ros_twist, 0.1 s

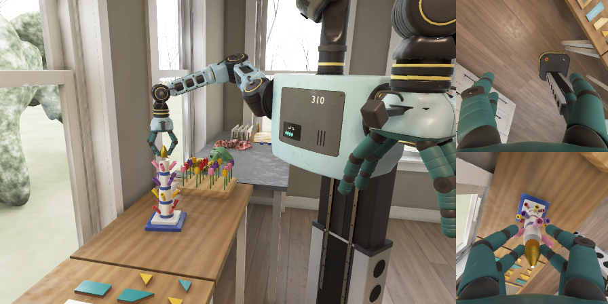R 264 -581 293, 0 2 -100, -96 27 0, 40, tips 19 -28 131, 19 28 131, -19 20 130, -19 -18 130. L 296 331 449, 0 0 -100, 0 -100 0, 112, tips 19 66 131, 19 -66 131, -19 -66 131, -19 66 131. Base. Camera 670 518 604, -52 -81 -26, -84 53 1

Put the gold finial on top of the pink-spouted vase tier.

right_twist: {linear: {x: 0.000, y: 0.000, z: 0.000}, angular: {x: -0.04, y: 0.00, z: 0.01}}
right_gripper: {position: 0.041}
right_thumb: {thumb_x: 0.000, thumb_y: 0.000, thumb_z: 0.000}
right_index: {index_x: 0.000, index_y: 0.000, index_z: 0.000}
right_middle: {middle_x: 0.000, middle_y: 0.000, middle_z: 0.000}
right_ring: {ring_x: 0.000, ring_y: 0.000, ring_z: 0.000}
left_twist: {linear: {x: 0.000, y: 0.000, z: 0.000}, angular: {x: 0.00, y: 0.00, z: 0.00}}
left_gripper: {position: 0.112}
left_thumb: {thumb_x: 0.000, thumb_y: 0.000, thumb_z: 0.000}
left_index: {index_x: 0.000, index_y: 0.000, index_z: 0.000}
left_middle: {middle_x: 0.000, middle_y: 0.000, middle_z: 0.000}
left_ring: {ring_x: 0.000, ring_y: 0.000, ring_z: 0.000}
cmd_vel: {linear: {x: 0.000, y: 0.000}, angular: {z: 0.00}}
